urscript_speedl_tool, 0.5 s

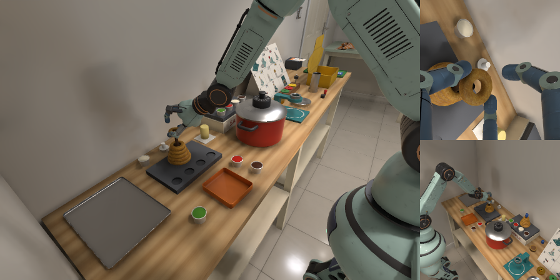R -152 378 668, -70 63 34, 13 -36 92, 45, tips 0 -34 147, 21 12 145, -29 17 146. Base. Camera 545, -3 55 83, 100 5 0

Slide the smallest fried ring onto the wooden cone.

speedl(in_tool([-0.024, -0.008, 0.022, 0.00, 0.00, 0.00]), a=5)
rq_move(201)
set_thumb([0.000, 0.000, 0.000])
set_index([0.000, 0.000, 0.000])
set_middle([0.000, 0.000, 0.000])
set_base([0.000, 0.000, 0.000])
